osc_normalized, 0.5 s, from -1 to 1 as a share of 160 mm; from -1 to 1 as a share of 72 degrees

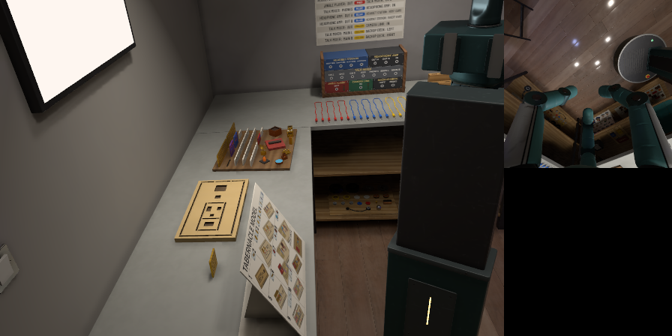R 570 -179 291, 0 0 -100, -77 64 -1, 40, tips 0 -28 152, 24 14 153, -24 14 152. Base. Camera -1021 -143 992, 69 54 -48, 56 -82 -11

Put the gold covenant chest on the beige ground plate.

[-0.002, 0.003, 0.000, 0.000, 0.000, 0.000, 0.46, 0.000, 0.000, 0.000, 0.000, 0.000, 0.000, 0.000, 0.000, 0.000, 0.505, 0.050, 0.160]
